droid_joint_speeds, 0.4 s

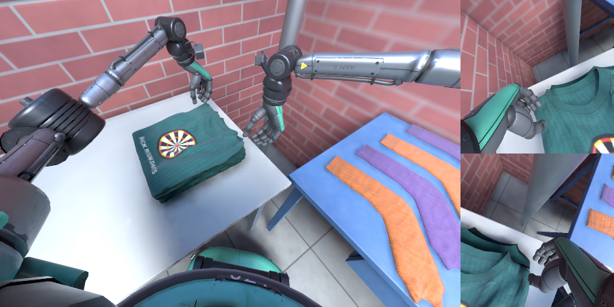R joints 108 24 -105 89 -78 77 -55, 488 16 915, -30 58 -76, 36 -66 -65, 28, tips 15 25 124, 21 69 125, 4 68 125, -12 69 122, -28 71 109. L joints 81 34 -57 65 70 -87 -11, 623 224 935, -27 19 -94, -77 55 33, 27, tips 15 -26 124, 21 -68 125, 4 -68 125, -13 -69 122, -28 -70 109. Torso joints 230. Base. Head 10 45. Camera 139 14 1273, 59 12 -80, 17 -98 -2

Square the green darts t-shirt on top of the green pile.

[0.13, 0.06, 0.00, 0.14, -0.06, 0.15, 0.01, 0.70, 0.000, 0.000, 0.000, 0.000, 0.000, 0.000, 0.000, 0.000, 0.000, 0.000, 0.000, 0.000, 0.000, 0.000, 0.000, 0.00, 0.00, 0.00, 0.00, 0.00, 0.00, 0.00, 0.72, 0.000, 0.000, 0.000, 0.000, 0.000, 0.000, 0.000, 0.000, 0.000, 0.000, 0.000, 0.000, 0.000, 0.000, 0.000, 0.000, 0.000, 0.000, 0.000, 0.00, 0.00]
